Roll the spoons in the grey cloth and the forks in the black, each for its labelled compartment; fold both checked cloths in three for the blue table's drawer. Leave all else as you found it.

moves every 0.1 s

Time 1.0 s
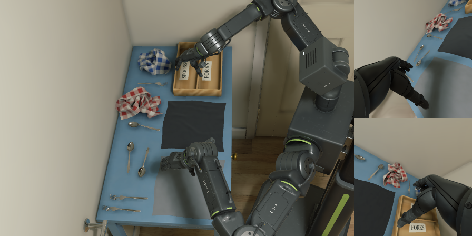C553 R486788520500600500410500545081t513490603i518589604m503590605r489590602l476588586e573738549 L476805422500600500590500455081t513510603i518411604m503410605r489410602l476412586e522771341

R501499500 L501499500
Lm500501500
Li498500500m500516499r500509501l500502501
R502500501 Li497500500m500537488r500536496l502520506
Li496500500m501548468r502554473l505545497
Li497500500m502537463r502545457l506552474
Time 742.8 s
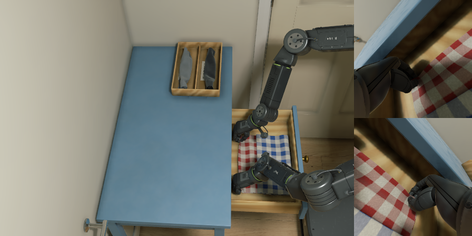C553 R537869492503600500401503511000t514538601i518549604m503548604r489547602l477549592e592774535 L532869437503600500600497491000t514464602i517452604m503452604r489454602l477453592e581776382

Rt501507497r500498500l500498500
Rt501508497m500498499
Ri500493498m500498500r500498500l500498500
Rt501509497
Rm500498500
Rt501510496i500492497m500498499r500499500l500499500
Rm500497499r500499500 Lt501490496
hold
Ri499491497r500499500
R502497500500500501500l500499500 L502497500500500501500
R503494500500501502500 L503494500500500502500m500503499r500501500
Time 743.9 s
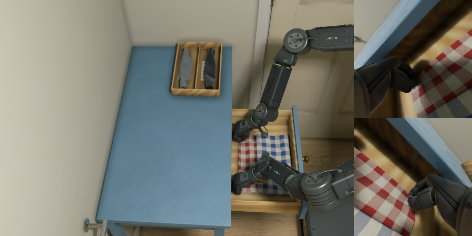C553 R537869492503600500401503511000t514538602i518549605m503545604r489543602l477545592e592773535 L532869437503600500600497491000t514463602i518452604m503452604r489455602l477454592e581776382

R504491500500501504500t501510496 L504490499500500504500e499495496
R505488500501502505500 L505488499500500505500
R505487499501501505500r500499500e500494504 L505487499500500505500i499509497
R504486499501501504500e499492503 L505486500501500504500
R503487500500501504500m501497499 L504486500501500504500
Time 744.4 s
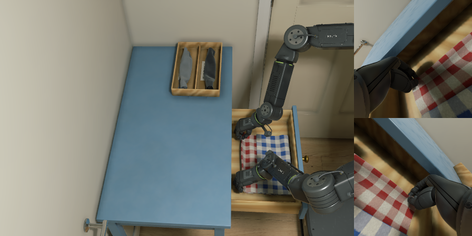C553 R539864491496600500401496512000t514538602i517549605m503545604r489543602l477545592e592771538 L534864436497600500600503491000t513463602i517452605m503453604r489456602l477454592e581774379

R503487500500501503500 L504487500l500501500
R503487500500501503500 L503487500500500503500
R502486500 L503487500
R502485500501501502500 L502485500500500502500
R501484500 L501484500
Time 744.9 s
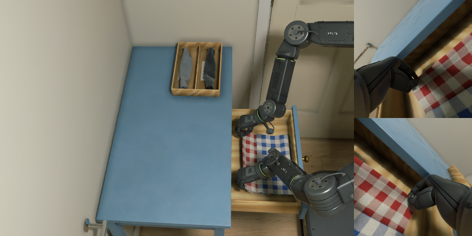C553 R539858491493600501401493514000t514538602i518549605m504545604r489542602l477545592e592768540 L534858436493600501599507491000t513463602i517452605m503453604r489456602l476455592e581772376

R501483500500501501500 L501483500500500501500
R501483500500501501500 L501483499500500501500
R501483500 L501483500e498490498
R501484500500501501500 L501484500500500501500e498489498
R501487500 L501487500
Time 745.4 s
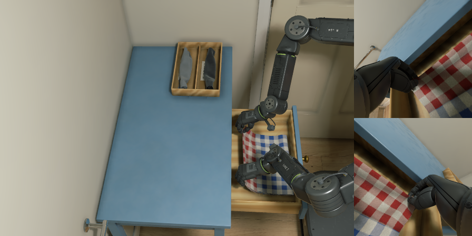C553 R539852491491600501402491515000t514538602i518549605m504545604r489542602l477545592e593764542 L535852436492600501599508491000t513463602i517452605m503453604r489456602l477455592e581768374

R501490500 L501490500
L501494500
R501497500
hold
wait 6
R500497500 L500497500
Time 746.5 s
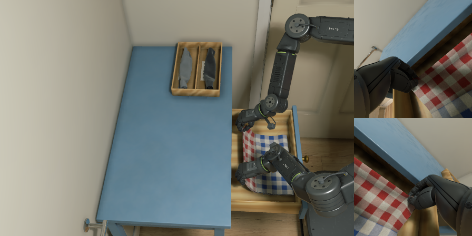C553 R539850491491600501402491515000t514538602i518549605m504545604r489542602l477545592e593763543 L534850436492600501599508491000t513463602i517452605m503453604r489456602l477455592e581766374

R500494500 L500494500500500501500
R499489500500500501500 L499489500
R498485501 L498485500
R497483501 L497483500500500501500
R496483501501500501500 L497483501500500501500
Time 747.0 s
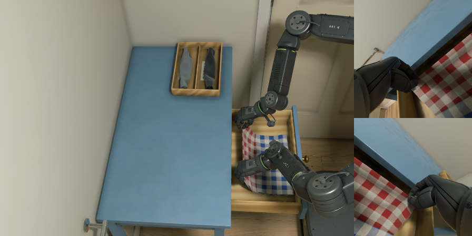C553 R538845492490600501402490515000t514538602i518549605m504545604r489542602l477545592e593760544 L533845436491600501599509491000t513463602i517452605m503453604r489456602l477455592e581764373

R495485500 L495485501500500502500
R494487501501500502500 L494486501
R493488501 L492488500e498492502
R491489501 L491489500500500501500e498492502
R490489501 L490490501e497494505
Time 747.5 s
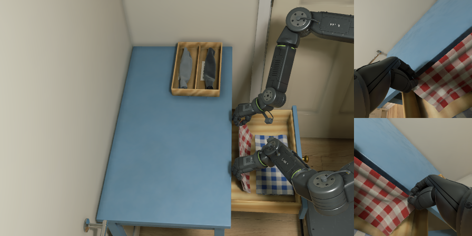C553 R535840492489599502402489515000t514538602i518549605m504545604r489542602l477545592e592757544 L530840437489599501599511491000t513463602i517452605m503453604r489456602l477455592e581761372

R490490501500500501500 L490490501e498494503
R491489501 L491489501500500501500e498495503
R491489501500500502500 L491488501e498494503
R490488501 L491488501500500502500e498493503
R490488501 L491488501e498494503
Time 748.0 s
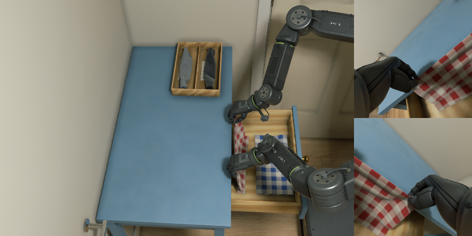C553 R530836492487599502402487515000t514538602i518549605m504545604r489542602l477545592e592755543 L526835437487599501599513491000t513463602i517452605m503453604r489456602l477455592e580758373

R492490501500500501500 L492490501
R495492501 L494492500500500501500
L497495500
R499497500
hold
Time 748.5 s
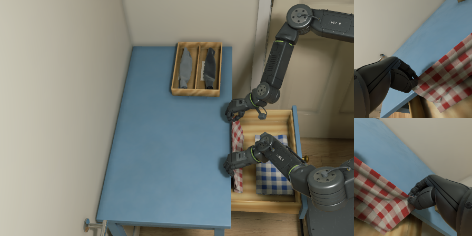C553 R528833492487599502402486515000t514538602i518549605m504545604r489542602l477545592e592753543 L523833437486599501599514491000t513463602i517452605m503453604r489456602l477455592e580757374

hold
hold
L501499500
hold
hold
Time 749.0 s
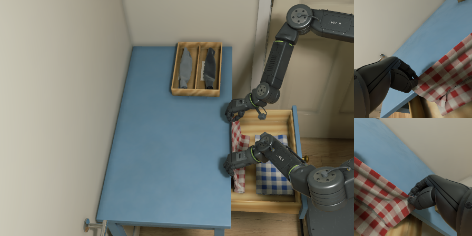C553 R528833492486599502402486515000t514538602i518549605m504545604r489542602l477545592e592753543 L523833437486599501599514491000t513463602i517452605m503453604r489456602l477455592e580757374

hold
hold
hold
hold
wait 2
R501497500 L501497500
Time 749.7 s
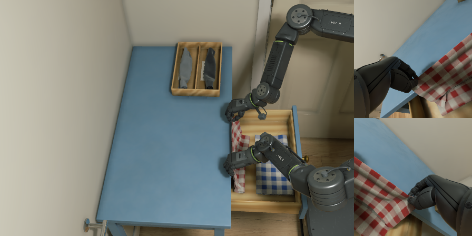C553 R528833492486599502402486515000t514538602i518549605m504545604r489542602l477545592e592753543 L523833437486599501599514491000t513463602i517452605m503453604r489456602l477455592e580757374

R501493500 L501494500
R502488501 L501489500
R502484501t501511496 L502484500
R502481500 L502480500
R502478500t501511495i499490497 L502477500
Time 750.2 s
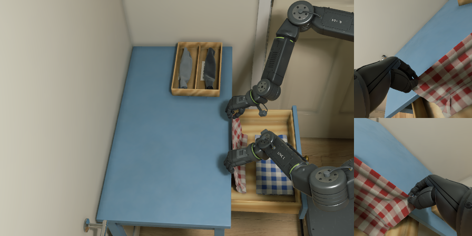C553 R528828492486599502402486515000t514538603i518549605m504546605r489542602l477545592e592751544 L524828437486599501599514491000t513463602i517452605m503453604r489456602l477455592e580754372

R502477500l500499500e501484501 L502477500e500487497
R502477500t501511495r500499500e501488501 L501477499e501485497
R502477500m500496499e502485501 L502478499e500486497
R503478500e502486502 L503478500e502486498
R503476500t501512495i500489496 L503476500
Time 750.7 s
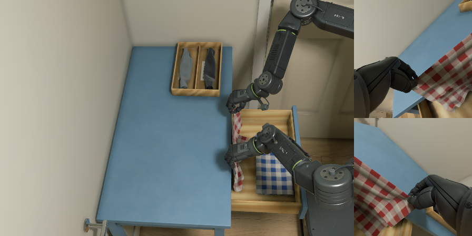C553 R529819492486599502402486515000t514538603i517548606m503545605r489542602l477544592e593744546 L524819437486599501599514491000t513463602i517452605m503453604r489456602l477455592e581748371

R503475500l500499500 L503475500
R504474500 L504474499
R504473500m500496498r500499500 L504473499
R504473500500500499500 L504473500500500499500
R504474500 L504473500
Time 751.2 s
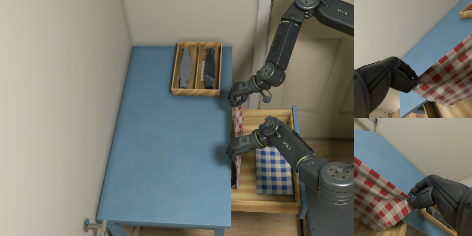C553 R530808492487599502402487515000t514538603i518548606m503545605r489541602l476543592e596738547 L525808437487599501599513492000t513463602i517452605m503453604r489456602l477455592e582743368

R504475500t501513494 L504475500e503486498
R504477500 L504477500e503485499
R504479500 L503480500500500499500
R503483500 L503483500
R502487500500500499500 L503486500
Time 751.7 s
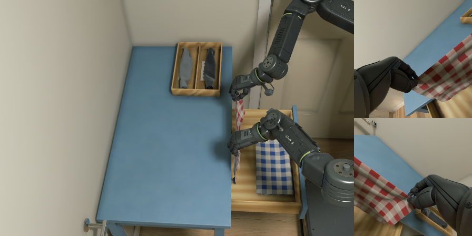C553 R531799492487599502402487515000t514538603i518548606m503545605r489541602l476543592e598733549 L526799437488599501599512492000t513463602i517452605m503453604r489456602l477455592e584737367

R502491500 L502491499
L502495499
L501497500
hold
hold
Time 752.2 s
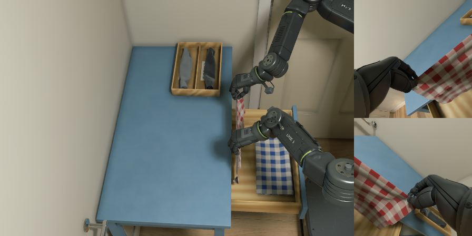C553 R531797492488599502402488515000t514538603i518548606m503545605r489541602l476543592e598731549 L526797437488599501599512492000t513463602i517452605m503453604r489456602l477455592e584736367

hold
hold
hold
hold
hold
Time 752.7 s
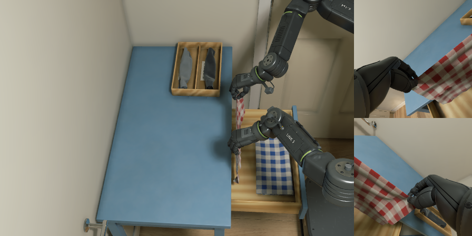C553 R531797492488599502402488515000t514538603i518548606m503545605r489541602l476543592e598731549 L526797437488599501599512492000t513463602i517452605m503453604r489456602l477455592e584736367

hold
hold
hold
hold
hold
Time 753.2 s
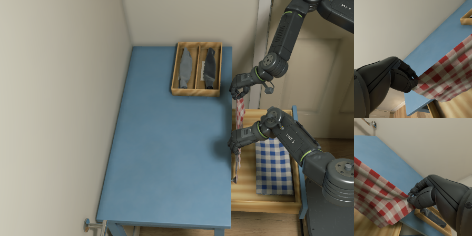C553 R531797492488599502402488515000t514538603i518548606m503545605r489541602l476543592e598731549 L526797437488599501599512492000t513463602i517452605m503453604r489456602l477455592e584736367

hold
hold
hold
hold
hold
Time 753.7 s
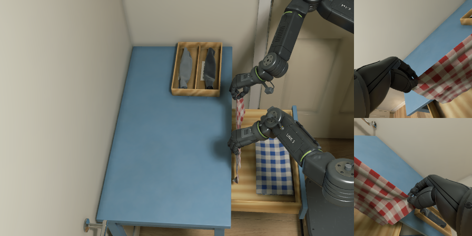C553 R531797492488599502402488515000t514538603i518548606m503545605r489541602l476543592e598731549 L526797437488599501599512492000t513463602i517452605m503453604r489456602l477455592e584736367

hold
hold
hold
hold
hold
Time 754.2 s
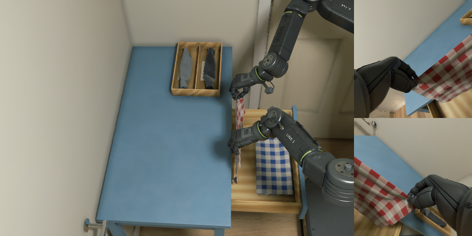C553 R531797492488599502402488515000t514538603i518548606m503545605r489541602l476543592e598731549 L526797437488599501599512492000t513463602i517452605m503453604r489456602l477455592e584736367

hold
R505499500 L505500499
R509499499500500499500 L510500499500500499500
R517500499500500498500 L518500498500500498500
R523500498500499497500 L525499498500500497500
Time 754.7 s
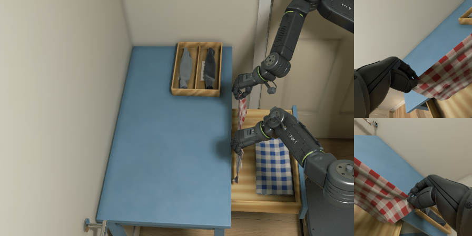C553 R534798492489599502402489515000t514538603i518548606m503545605r489541602l476543592e599731550 L530798437489599501599511492000t513463602i517452605m503453604r489456602l477455592e585736366

R529500498499499496500 L531500497500500496500
R532500498499499496500 L534500497499500495500e506495491
R533501497499499495500 L535501497499500495500e505495494
R532501498500499495500 L534501497499500495500
R531502497499500495500 L531502497499500495500
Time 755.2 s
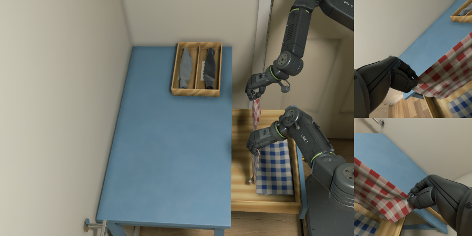C553 R547798491495600500401495514000t514538603i518548606m503545605r489541602l476543592e602730553 L544798436495600500600505492000t513463602i517452605m503453604r489456602l477455592e587734362

R529502497499500495500e504495503 L530502497500500495500t502490496
R529503498499500495500 L529502497500500495500
R529503498500500494500 L530503497500500494500e504492498
R530503498500500494500 L529503497499500494500e504487500
R529503498500500494500 L529504498499500494500e503488501
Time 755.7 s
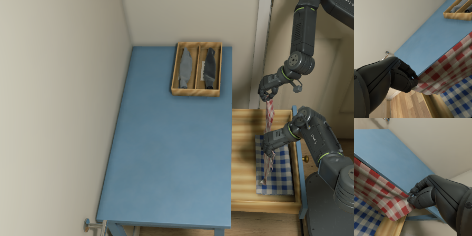C553 R560799490503600500401503514000t514538603i518548606m503545605r489541602l476543592e604729555 L556799434503600500600497492000t513463602i517452605m503453604r489456602l477455592e589732360

R527504498499500494500 L527504498499500494500e502494500
R525504498499500495500e502495500 L525504498499500495500e501498499
R522505498499500495500e501492498 L521504498499500495500e501500498
R519505498500500496500e500490495 L518504498499500496500
R515505499500500496500e500494497 L516505498500500496500
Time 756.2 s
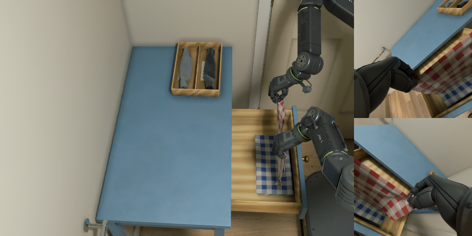C553 R569801489509600498401509514000t514538603i518548606m503545605r489541602l476543592e605726555 L565801434509600499599491492000t513463602i517452605m503453604r489456602l477455592e590731360

R513505499500500497500 L513505499500500497500e499508498
R511505499500500497500 L511506499500500497500
R510505499 L509506499
R508506499500500498500 L508506499500500498500
R505506500 L506505499
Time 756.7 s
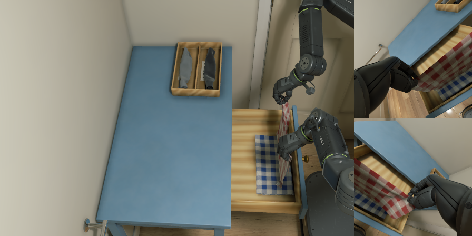C553 R573804488513599498402513514000t514538603i518548606m503545605r489541602l476543592e604726554 L569804433513599499599487492000t513463602i517452605m503453604r489456602l477455592e589733359

R501505500 L501505500
R497505501 L497505501
R491504501500500502500 L491505501500500502500
R487505502500500503500 L487504501500500503500
R484504502500500504500 L484504501500500504500
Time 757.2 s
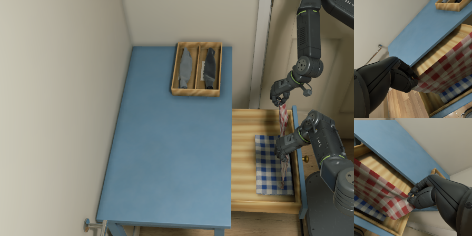C553 R570806489511599498402511514000t514538603i518548606m503545605r489541602l476543592e603728554 L566806434512599499599488492000t513463602i517452605m503453604r489456602l477455592e589735360

R484504502500500504500 L484504501500500504500
R484503502500500504500 L484504501500500504500
R485503502501500504500 L485503501500500504500
R485503501 L485503501
R485503501501500503500e496508498 L485503501501500503500
